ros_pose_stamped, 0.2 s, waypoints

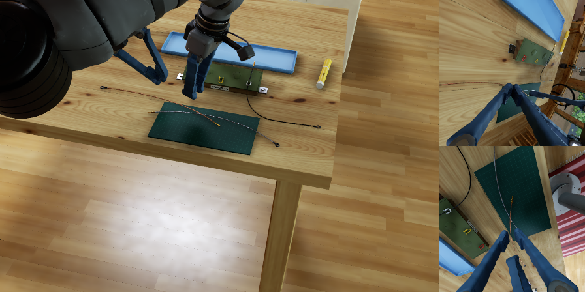R 530 -383 866, 6 20 -98, -94 35 1, 13. L 571 -303 860, 3 -62 -79, -6 -79 61, 0. Camera -504 -520 1582, 76 5 -64, 11 -99 5
right_pose: {position: {x: 0.5298, y: -0.3835, z: 0.8658}, orientation: {x: -0.568, y: 0.816, z: 0.062, w: 0.083}}
right_gripper: {position: 0.0133}
left_pose: {position: {x: 0.5712, y: -0.3026, z: 0.8604}, orientation: {x: 0.945, y: -0.025, z: 0.024, w: 0.326}}
left_gripper: {position: 0.0000}

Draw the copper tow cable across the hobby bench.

right_pose: {position: {x: 0.5317, y: -0.3761, z: 0.8584}, orientation: {x: -0.567, y: 0.817, z: 0.061, w: 0.086}}
left_pose: {position: {x: 0.5713, y: -0.3033, z: 0.8481}, orientation: {x: 0.944, y: -0.027, z: 0.026, w: 0.328}}
